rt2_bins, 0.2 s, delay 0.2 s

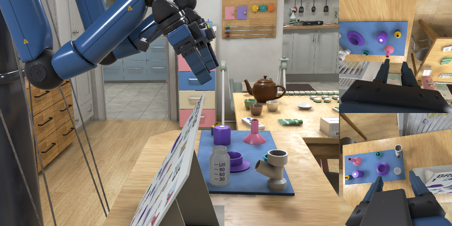R 539 -162 1103, 50 8 -86, 15 -99 0, 74. L 519 224 1068, 40 -4 -92, 11 99 0, 34. Base. Camera 654 -1063 1255, -21 94 -26, 98 21 -3

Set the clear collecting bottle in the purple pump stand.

0 128 128 114 128 128 128 54 128 128 114 128 128 128 163 128 128 128
